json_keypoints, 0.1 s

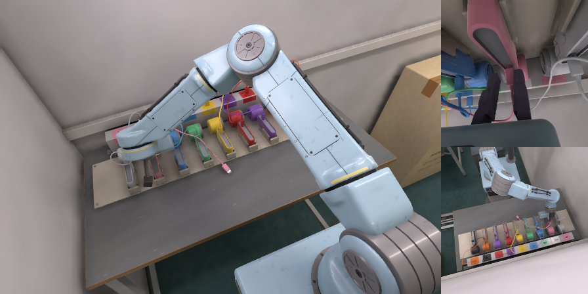R 589 326 73, 57 0 -82, -1 100 0, 21. Base. Camera 18 260 640, 65 -19 -73, -36 -93 -8
{"arm": {"points": [520.8, 325.3, 171.6, 589.5, 305.5, 73.1, 589.2, 346.2, 73.1]}, "base": [0.0, 0.0, 0.000]}

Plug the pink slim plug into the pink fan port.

{"arm": {"points": [515.7, 327.0, 185.3, 583.5, 307.2, 86.2, 583.1, 347.9, 86.2]}, "base": [0.0, -0.1, 0.000]}
